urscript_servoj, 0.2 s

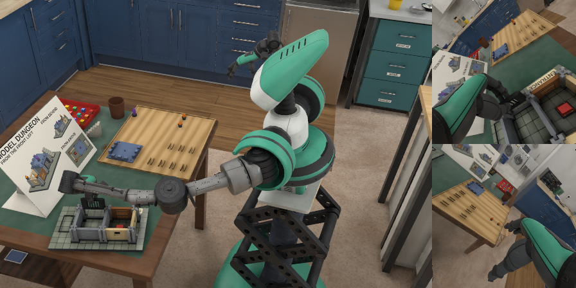R joints 15 55 43 139 81 -113 18, 336 -341 316, 1 0 -100, 98 20 1, 96, tips 15 -12 123, 21 106 124, 4 106 125, -13 107 122, -28 104 102. L joints 80 47 -61 40 109 -83 -80, 610 393 121, 1 -4 -100, -38 92 -4, 5, tips 15 -38 124, 23 -59 125, 6 -58 125, -10 -43 56, -22 -42 50. Torso joints 220. Base. Camera -204 1206 1255, 30 -72 -62, -91 -42 4
servoj([0.2631, 0.9578, 0.7560, 2.4327, 1.4208, -1.9803, 0.3133]) # right
rq_move(0) # right
set_thumb([0.015, -0.012, 0.123]) # right
set_index([0.021, 0.106, 0.124]) # right
set_middle([0.004, 0.106, 0.125]) # right
set_ring([-0.013, 0.107, 0.122]) # right
set_little([-0.028, 0.104, 0.102]) # right
servoj([1.4021, 0.8200, -1.0581, 0.6961, 1.9020, -1.4492, -1.3993]) # left
rq_move(241) # left
set_thumb([0.015, -0.038, 0.124]) # left
set_index([0.023, -0.059, 0.125]) # left
set_middle([0.006, -0.058, 0.125]) # left
set_ring([-0.010, -0.043, 0.056]) # left
set_little([-0.022, -0.042, 0.050]) # left
set_torso([0.220])
set_base([0.000, 0.000, 0.0000])

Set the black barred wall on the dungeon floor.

servoj([1.3978, 0.8163, -1.0574, 0.6902, 1.9015, -1.4456, -1.4053]) # left
rq_move(255) # left
set_thumb([0.016, -0.051, 0.119]) # left
set_index([0.022, -0.053, 0.123]) # left
set_middle([0.006, -0.051, 0.122]) # left
set_ring([-0.010, -0.042, 0.056]) # left
set_little([-0.021, -0.041, 0.051]) # left
set_base([0.000, 0.000, 0.0001])
